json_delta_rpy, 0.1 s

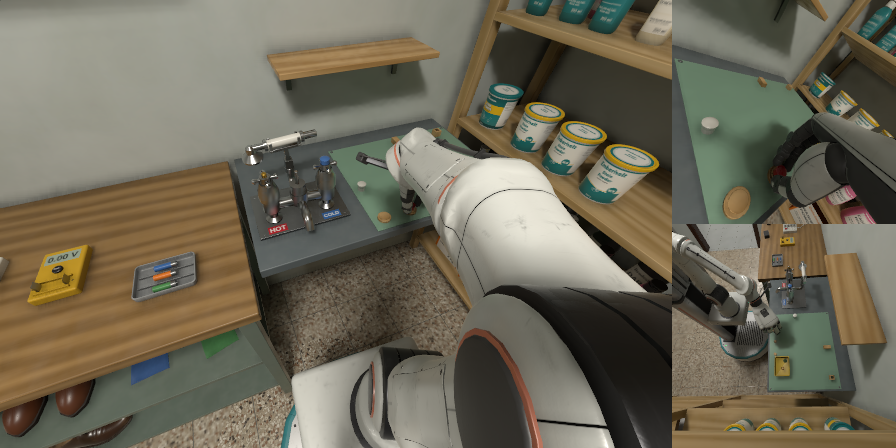R 466 -222 893, 6 -7 -100, 63 -77 9, 14, tips 22 48 177, 34 83 178, 9 85 178, -14 57 84, -30 58 76. Base. Head -17 49. Camera 15 133 1416, 63 -20 -75, -30 -96 0

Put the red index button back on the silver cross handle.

{"arm": {"position": {"x": 0.2, "y": 0.1, "z": 3.6}, "grip": 0.00, "ring": {"ring_x": 0.4, "ring_y": 0.6, "ring_z": -2.5}, "little": {"little_x": -0.6, "little_y": 0.8, "little_z": -2.0}}}
